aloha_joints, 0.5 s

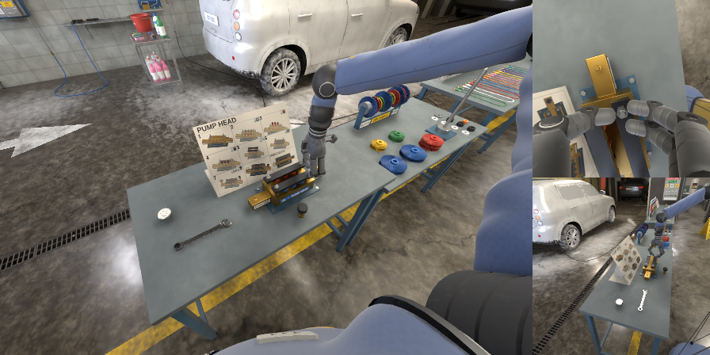R joints 116 52 -129 116 -67 6 -27, 670 -352 106, 0 0 -100, -100 4 0, 15, tips 0 -20 159, 15 18 160, -15 17 160. Torso joints 720. Base. Head -15 46. Camera 134 -28 696, 67 -18 -72, -26 -97 0
[2.026, 0.900, -2.250, 2.032, -1.170, 0.107, -0.469, 0.10, 0.000, -0.020, 0.159, 0.015, 0.018, 0.160, -0.015, 0.017, 0.160, 0.720, 0.000, 0.000, 0.000, -0.261, 0.805]

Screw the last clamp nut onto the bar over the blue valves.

[2.072, 0.877, -2.320, 2.039, -1.118, 0.119, -1.432, 0.10, 0.000, -0.020, 0.159, 0.015, 0.018, 0.160, -0.015, 0.018, 0.160, 0.720, 0.000, 0.000, 0.000, -0.261, 0.805]
